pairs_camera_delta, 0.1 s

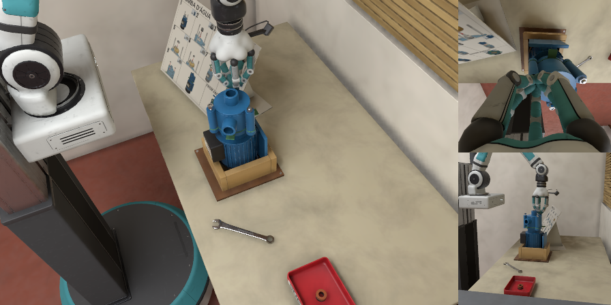R 13 -183 1029, 7 67 74, -50 67 -55, 4, tips 0 -9 144, 9 -4 145, 8 7 146, -3 11 146, -7 0 143. Base. Camera 973, -8 -62 -78

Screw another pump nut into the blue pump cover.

position x=+0 y=+4 z=+4 rotation rx=+1.3 ry=+16.2 rz=+17.8 grip=-4 thumb thumb_x=+0 thumb_y=+2 thumb_z=-1 index index_x=-4 index_y=+2 index_z=-2 middle middle_x=-4 middle_y=-3 middle_z=-3 ring ring_x=+1 ring_y=-6 ring_z=-3 little little_x=+2 little_y=-1 little_z=-1 | base forward=+0 left=+0 turn_left=+0.0
